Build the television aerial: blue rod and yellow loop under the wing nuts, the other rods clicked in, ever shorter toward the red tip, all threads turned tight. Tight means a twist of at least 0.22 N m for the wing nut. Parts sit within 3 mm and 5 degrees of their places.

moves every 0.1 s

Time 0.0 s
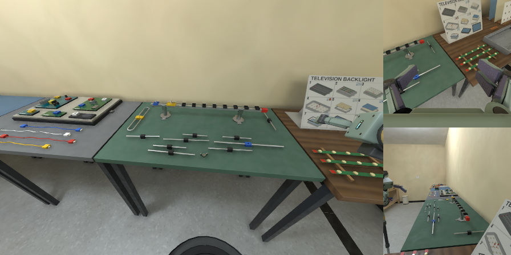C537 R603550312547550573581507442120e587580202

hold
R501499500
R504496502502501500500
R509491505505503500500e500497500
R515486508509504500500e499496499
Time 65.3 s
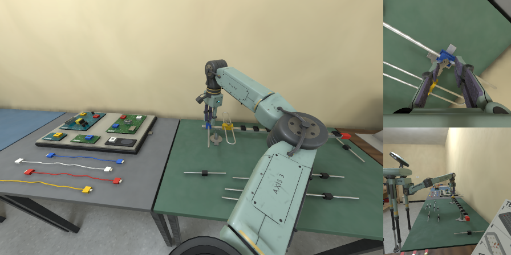C537 R526593387500600500456500590035e564552307

R481500493500493500500
R477500496500492500500
R479500503500492500500
R484500511500492500500
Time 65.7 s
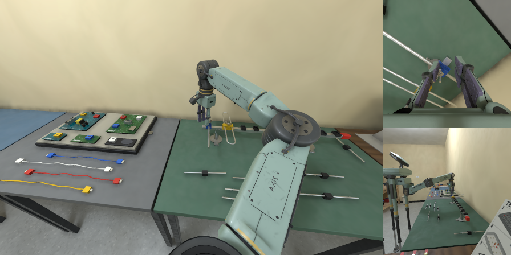C537 R517593387500600500445500584035e562552309

R489500516500492501500
R496500518500491501500
R504501517500491500500
R512501514500492500500
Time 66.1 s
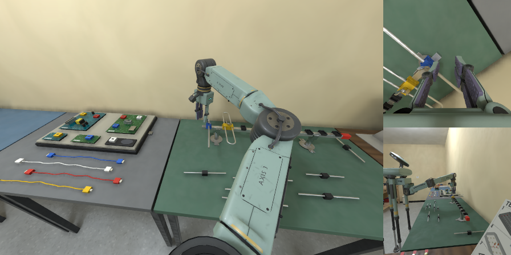C537 R517593394500600499435500576035e556553315

R517500510500492500500
R518500502501492500500
R517500494501492499500
R515500487500492499500
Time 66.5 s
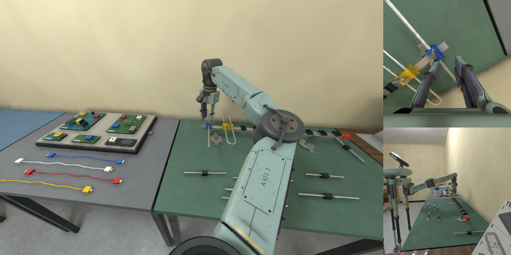C537 R524593394500600500426500567034e557553314

R510500483500492500500
R502500479500492500500
R493499479500492500500
R486500482499491500500
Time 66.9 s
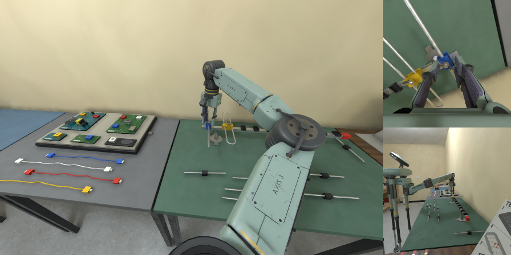C537 R524593386500600501419500559035e564553308

R484500487499492500500
R495500496500495500500
R508501503500499501494
R513501506
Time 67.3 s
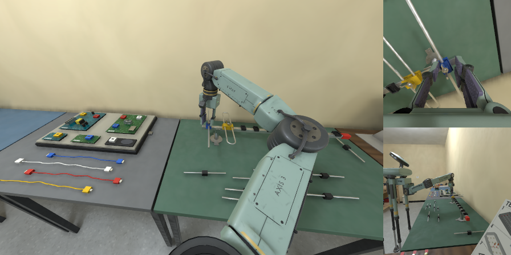C537 R522593384500600500415500552035e565554307

R510501506499500500500
R505500504
hold
hold
